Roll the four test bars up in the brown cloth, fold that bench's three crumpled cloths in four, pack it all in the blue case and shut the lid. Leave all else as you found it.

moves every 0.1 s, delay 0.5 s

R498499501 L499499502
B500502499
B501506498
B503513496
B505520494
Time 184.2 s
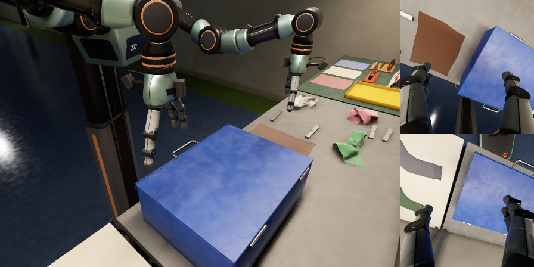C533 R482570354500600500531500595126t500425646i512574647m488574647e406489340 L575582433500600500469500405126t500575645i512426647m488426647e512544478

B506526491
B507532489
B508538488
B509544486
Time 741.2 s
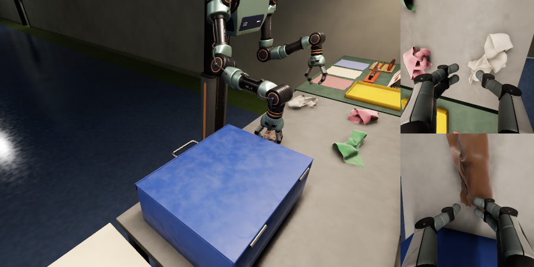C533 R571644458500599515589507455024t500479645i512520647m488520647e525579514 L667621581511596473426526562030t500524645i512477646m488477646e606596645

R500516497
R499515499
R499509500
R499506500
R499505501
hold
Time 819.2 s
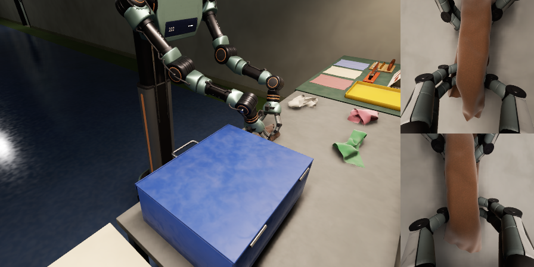C533 R567654474537591520577482439039t500470645i512526647m488526647e478578499 L583653495491590458420518557033t500530645i512478647m488483646e532580573

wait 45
R498498501501500501500 L498499502501500501500
R498499501502500502500 L498500502502500502500
R497500502502500503500 L497501502502500503500
R497500502502500503500 L497502503502500503500
R496500502502499503500 L496503503503500503500
R497500502502499503500 L497504503503500503500
R497501502 L497504503
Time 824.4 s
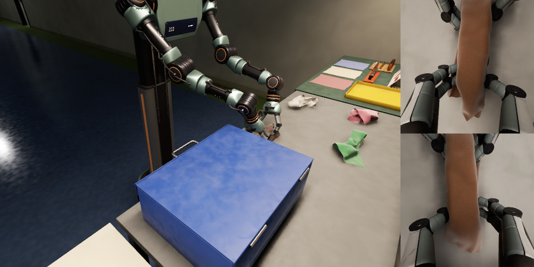C533 R567654474536591521577484438039t500470645i512526647m488526647e479577498 L583653495490591459420517557033t500531645i512478647m488483646e533579572

hold
hold
Lt500474491m500515495
hold
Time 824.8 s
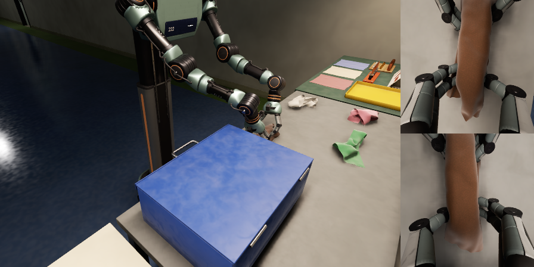C533 R567654475533591524578488438039t500470645i512526647m488526647e481575496 L583654495487591462419513558031t500530645i512478647m488485644e536577571

R498501501t500528490m500478493 L497505502i500522492
Rt500519494i500487496m500487496 Lt500483495i500513496m500504499
Rt500500499i500503499m500504499 Lt500501500i500494500m500484504
Rt500487500i500515500m500515500 Lt500515501i500481500m500473505
R498500501500500500500t500484500i500517499m500517500 Lt500518501i500479499m500470505
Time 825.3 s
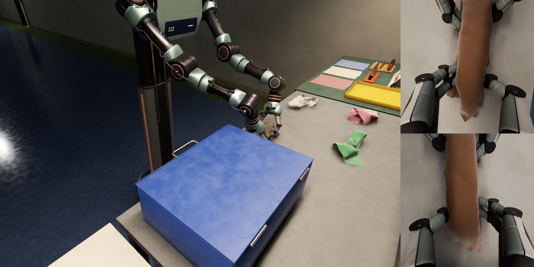C533 R567655475533592524578488438039t500470645i512526647m488526647e481575496 L583654495487591462419512558030t500530645i512478647m488486644e536577571

Rt500485501i500515500m500515500 Lt500516500i500482499m500465503
Rt500494500i500507500m500507500 Lt500506500i500492499m500470501
Rt500499500i500501500m500502500 Li500498500m500474500
Lm500483500
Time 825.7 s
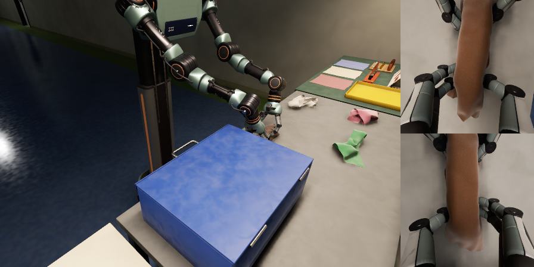C533 R566655475532592524578489438041t500470645i512529647m488528646e481574496 L583654495487592462419512558031t500528644i512475647m488486642e536576571

Rm500499500 Li500501500m500491500
Lm500504501
Li500501500m500510501
Lm500513501
